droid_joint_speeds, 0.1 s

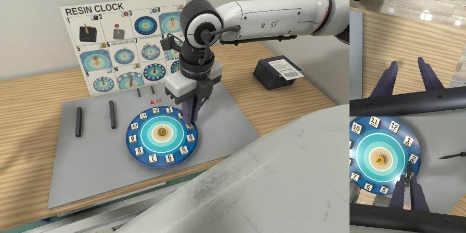R joints 96 60 -95 126 -87 89 62, 361 -234 86, -1 -1 -100, 7 -100 1, 13. L joints 111 51 -110 89 -77 86 -142, 505 316 127, 1 0 -100, -5 100 0, 50. Torso joints 360. Base. Head -32 52. Camera 134 -40 472, 52 -32 -79, -53 -85 0

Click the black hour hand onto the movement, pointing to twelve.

[-0.04, -0.83, 0.12, -0.41, 0.06, -0.01, 1.46, 1.00, -0.01, 0.00, 0.00, 0.02, -0.01, -0.01, 0.01, 0.61, 0.008, 0.000, 0.000, 0.00, 0.00, 0.00]
